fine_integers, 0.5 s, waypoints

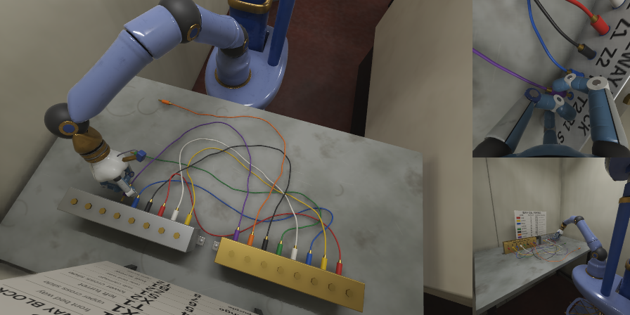R 661 -124 50, 31 30 -91, 95 -9 29, 19, tips 0 27 100, 12 4 130, -13 3 130. Base. Camera 701 199 676, -34 -9 -94, -30 96 2
66112,-12366,4983,-22167,-21149,-6831,1884,0,2699,10000,1166,389,12988,-1259,316,12992,0,0,0

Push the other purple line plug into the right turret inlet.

66863,-12762,4383,-22068,-21155,-6796,437,0,2701,9994,276,237,12408,-227,206,12366,1,-37,-1
